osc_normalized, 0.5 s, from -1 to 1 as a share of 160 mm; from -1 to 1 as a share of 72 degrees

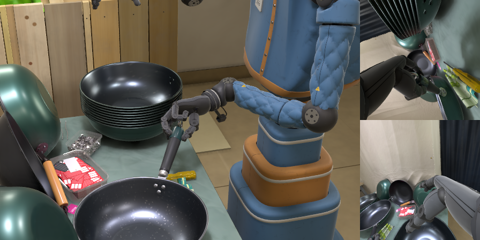R 550 -128 419, 6 76 -64, 99 4 15, 96, tips 17 -13 122, 29 106 123, 6 107 125, -18 107 121. L 452 197 135, 48 80 -34, -87 47 -13, 25, tips 16 -27 123, 26 -69 124, 6 -68 124, -13 -41 58. Camera 828 1543 1008, -24 -83 -51, -96 27 1

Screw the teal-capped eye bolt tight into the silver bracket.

[0.002, 0.002, -0.001, 0.000, 0.000, 0.000, -1.00, 0.000, 0.000, 0.000, 0.000, 0.000, 0.000, 0.000, 0.000, 0.000, 0.000, 0.000, 0.000, 0.001, 0.000, -0.003, 0.399, 0.658, -0.286, 0.80, 0.000, 0.000, 0.000, 0.000, 0.000, 0.000, 0.000, 0.000, 0.000, -0.001, -0.009, -0.012]
